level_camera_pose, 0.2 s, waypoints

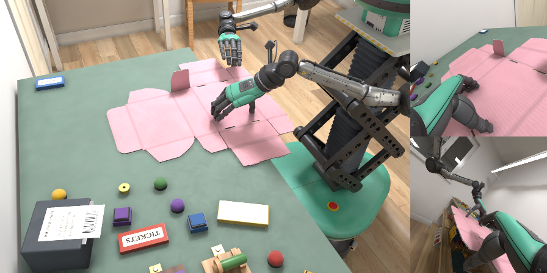R 101 666 1071, 4 70 -72, 4 -72 -69, 96, tips 16 -8 124, 21 102 125, 4 103 125, -12 103 122, -28 102 103. L 82 664 832, -8 98 20, 99 6 11, 90, tips 16 6 124, 21 -97 126, 4 -100 125, -12 -99 122, -28 -99 105. Base. Camera 1482, 0 68 74, 100 0 0
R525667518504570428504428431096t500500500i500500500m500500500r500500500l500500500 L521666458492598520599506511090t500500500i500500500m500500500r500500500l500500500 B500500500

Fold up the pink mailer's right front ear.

R525664514504570428505428431096t500499500 L521670458493598521599505510075t500495501i500501500m500502501
